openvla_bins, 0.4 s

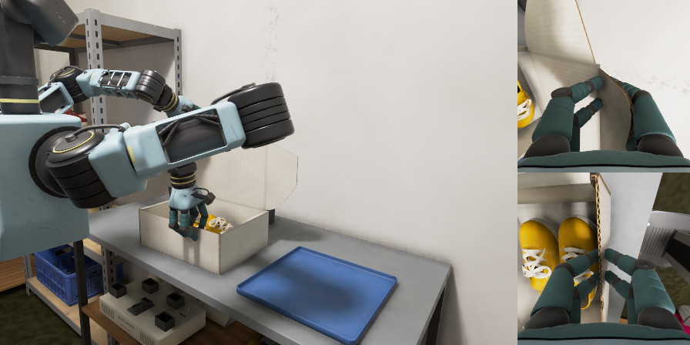R -172 154 852, 6 94 35, -55 32 -77, 0, tips 19 -6 130, 19 7 130, -19 7 130, -19 -6 130. L -186 -144 1052, 45 37 81, 31 -92 24, 0, tips 18 6 131, 19 -8 130, -19 -8 131, -19 6 131. Base. Camera 426, 3 -98 -21

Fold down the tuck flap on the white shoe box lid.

128 128 128 128 128 128 0 128 128 128 128 128 128 128 128 128 128 128 128 126 134 126 183 138 92 0 128 128 128 128 128 128 128 128 128 128 128 128 128 128 128
